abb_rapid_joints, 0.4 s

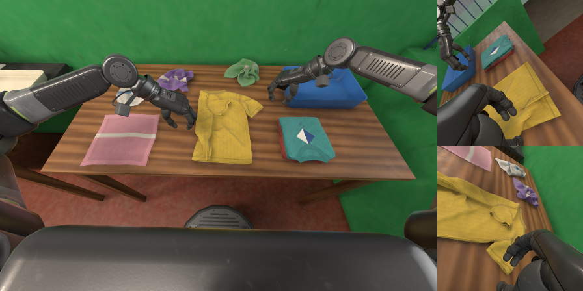R joints 94 51 -100 83 115 -51 -40, 545 -223 134, 0 0 -100, 46 89 0, 31, tips 15 24 124, 24 70 125, 6 70 125, -10 41 66, -21 40 59. L joints 79 55 -79 111 104 -62 -37, 403 136 145, 0 0 -100, -4 100 0, 31, tips 15 -24 124, 23 -70 125, 6 -70 125, -10 -40 66, -22 -39 59. Torso joints 291. Base. Camera 81 1 565, 50 1 -87, 2 -100 0
T_ROB_R: MoveAbsJ [93.9,50.7,-99.7,82.9,115.3,-51.1,-40.3], vmax, fine, tool0;
T_ROB_R: g_MoveTo 30.5;
T_ROB_R: Set_thumb [15.2,24.2,124.0];
T_ROB_R: Set_index [23.9,69.6,125.2];
T_ROB_R: Set_middle [6.5,69.8,125.5];
T_ROB_R: Set_ring [-10.2,40.5,66.3];
T_ROB_R: Set_little [-21.2,39.6,59.1];
T_ROB_L: MoveAbsJ [78.9,54.6,-78.5,111.0,103.8,-62.1,-36.7], vmax, fine, tool0;
T_ROB_L: g_MoveTo 31.0;
T_ROB_L: Set_thumb [14.9,-23.9,124.4];
T_ROB_L: Set_index [23.3,-69.9,125.2];
T_ROB_L: Set_middle [6.3,-70.0,125.1];
T_ROB_L: Set_ring [-10.0,-40.4,65.8];
T_ROB_L: Set_little [-21.7,-39.0,59.4];
Set_torso [291.4];
Set_base [0.0,0.0,0.0];

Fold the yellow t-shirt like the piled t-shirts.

T_ROB_R: MoveAbsJ [93.0,48.6,-99.6,80.5,115.1,-50.5,-39.9], vmax, fine, tool0;
T_ROB_R: g_MoveTo 26.1;
T_ROB_R: Set_thumb [15.2,27.7,123.5];
T_ROB_R: Set_index [23.4,68.1,125.2];
T_ROB_R: Set_middle [6.5,67.3,125.0];
T_ROB_R: Set_ring [-10.2,40.5,65.3];
T_ROB_R: Set_little [-21.5,39.7,58.5];
T_ROB_L: MoveAbsJ [78.6,51.3,-79.4,112.7,100.3,-60.4,-31.6], vmax, fine, tool0;
T_ROB_L: g_MoveTo 27.2;
T_ROB_L: Set_thumb [15.0,-25.6,124.3];
T_ROB_L: Set_index [23.3,-68.3,125.2];
T_ROB_L: Set_middle [6.3,-68.0,125.1];
T_ROB_L: Set_ring [-10.0,-39.9,66.3];
T_ROB_L: Set_little [-21.2,-39.5,58.9];
